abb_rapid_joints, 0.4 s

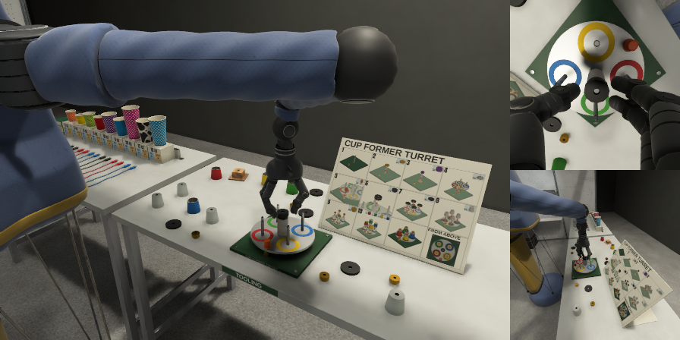R joints 94 65 -112 115 -73 -6 7, 620 -442 134, -1 0 -100, -67 74 0, 42, tips 0 -33 177, 15 32 178, -15 32 178. Torso joints 836. Base. Camera -248 -944 710, 75 53 -40, 57 -82 -2
MoveAbsJ [94.1,65.0,-112.1,114.8,-72.9,-6.2,6.6], vmax, fine, tool0;
g_MoveTo 41.7;
Set_thumb [0.0,-32.7,176.9];
Set_index [15.2,31.5,178.4];
Set_middle [-15.2,31.6,178.0];
Set_torso [836.2];
Set_base [0.0,0.0,0.0];

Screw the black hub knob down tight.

MoveAbsJ [96.8,64.4,-115.3,115.0,-71.8,-5.5,-37.5], vmax, fine, tool0;
g_MoveTo 42.1;
Set_thumb [0.0,-33.0,176.9];
Set_index [15.2,31.4,177.6];
Set_middle [-15.2,31.4,178.3];
Set_torso [833.0];
